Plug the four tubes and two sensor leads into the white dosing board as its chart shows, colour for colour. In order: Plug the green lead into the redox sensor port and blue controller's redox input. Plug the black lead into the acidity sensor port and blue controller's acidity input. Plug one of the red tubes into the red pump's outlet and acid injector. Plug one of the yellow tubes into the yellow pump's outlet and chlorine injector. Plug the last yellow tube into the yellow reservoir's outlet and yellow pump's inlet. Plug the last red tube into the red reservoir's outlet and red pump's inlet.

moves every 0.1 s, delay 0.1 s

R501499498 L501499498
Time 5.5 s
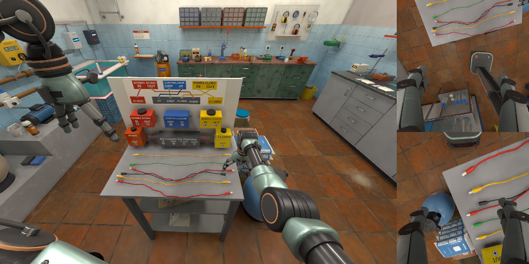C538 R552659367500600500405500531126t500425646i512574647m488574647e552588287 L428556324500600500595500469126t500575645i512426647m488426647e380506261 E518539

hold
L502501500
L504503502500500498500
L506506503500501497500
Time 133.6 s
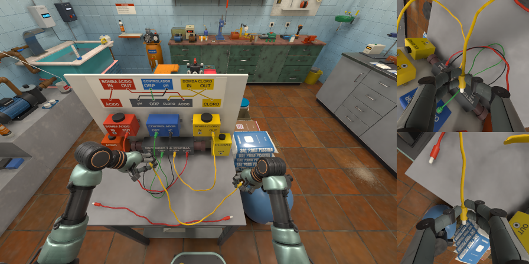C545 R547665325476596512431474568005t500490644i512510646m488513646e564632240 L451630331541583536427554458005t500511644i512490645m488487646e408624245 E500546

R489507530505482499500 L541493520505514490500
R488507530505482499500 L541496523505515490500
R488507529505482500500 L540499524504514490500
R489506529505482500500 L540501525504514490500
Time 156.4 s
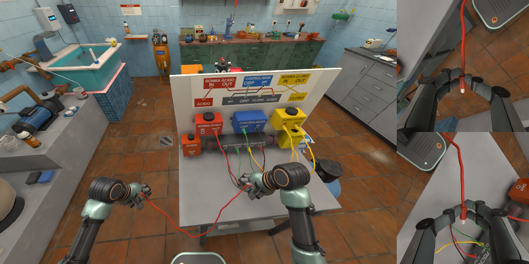C545 R547645316472593525435462566005t500489644i512511646m488512647e573630231 L439664313518595526434531431005t500511644i512490645m488488647e415626220 E500546

R479479534511486506500 L522499532506515493500
R478478534511486507500 L522499532506515493500
R478478535510486507500 L523499532505515492500
R478479535509485508500 L523500532505515492500
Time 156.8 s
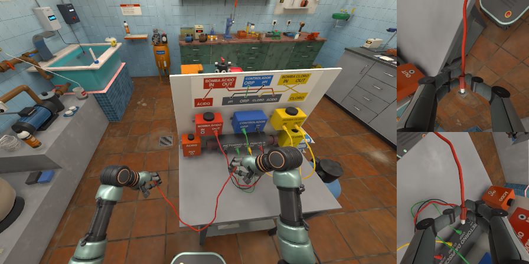C545 R538636330458585532427448545005t500489644i512511646m488512647e566631245 L448664327533590528425543450005t500511644i512490645m488488647e422630232 E500546

R477479536508484508500 L525501533505516492500
R476482535507484506500 L528503532504515492500
R474485535505483505500 L532505531504515493500
R474490531503483502500 L535508530505514493500
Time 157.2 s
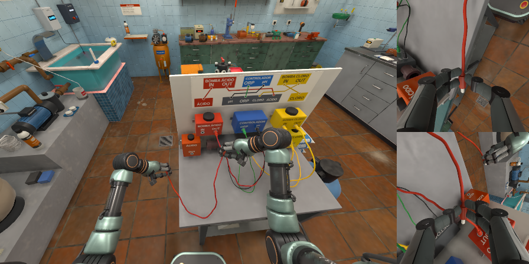C545 R528629344445578530425438524005t500489644i512511646m488512647e562628261 L458665340547584525422553468005t500511644i512490645m488488647e429630247 E500546

R475494527502482499500 L538510528505513493500
R475499522501482496500 L539511526504512494500
R475502520500483494500 L540512525504511495500
R476504519500484493500 L537512525504510496500
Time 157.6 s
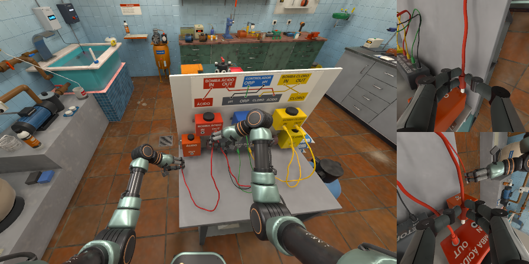C545 R516627357439578514421439499005t500489644i512511646m488512647e553620277 L477670353561577518423563490005t500511644i512490645m488488647e439628261 E500546

R479504519501486493500 L532511524504508497500
R485504517501490494500 L521507520503505498500
R490502515501494496500 L511504515
R496500508 L503500507
